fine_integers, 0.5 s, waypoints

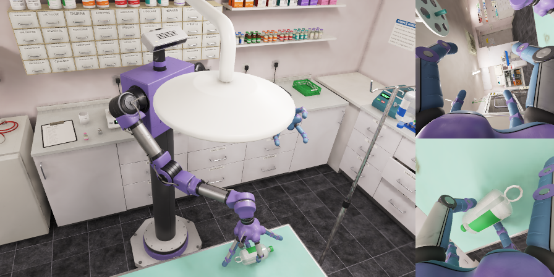R 755 -215 42, 31 -2 -95, -80 53 -28, 62, tips 0 -39 180, 142 0 161, 0 42 180, -142 0 161. L 678 159 479, 47 -88 8, -42 -30 -85, 159, tips 0 90 179, 89 0 179, 0 -89 179, -89 0 179. Camera 1022 -1026 1211, -46 68 -57, 81 58 4
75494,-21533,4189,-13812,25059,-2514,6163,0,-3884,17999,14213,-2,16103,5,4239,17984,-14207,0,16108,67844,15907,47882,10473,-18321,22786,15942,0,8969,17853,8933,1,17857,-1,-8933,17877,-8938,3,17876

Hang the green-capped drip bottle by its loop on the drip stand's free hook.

75487,-21527,4723,-13690,25131,-2515,4294,0,-1585,16686,13293,-2,16805,4,723,16081,-13285,0,16811,67824,15964,47920,10448,-18414,22867,15931,0,8945,17943,8965,1,17853,-2,-8915,17851,-8917,3,17851
